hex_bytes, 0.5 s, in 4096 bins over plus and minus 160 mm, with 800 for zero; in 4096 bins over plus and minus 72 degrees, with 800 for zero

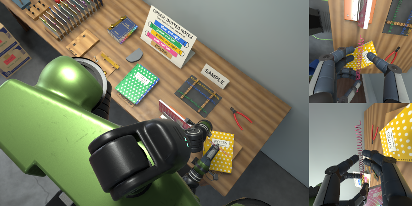R 269 1165 212, 62 24 74, -13 97 -21, 8, tips 0 -12 145, 12 13 146, -12 12 146. L 204 1163 276, 10 99 9, 63 -13 77, 29, tips 0 24 145, 12 -22 146, -12 -22 146. Base. Camera 1336, -1 94 35, 100 1 0

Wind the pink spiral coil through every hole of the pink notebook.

7FF7FF802800800800FFF8007FE80E800800800800800800CFA84188C85480F81AC52800800800800800800800800800800800800
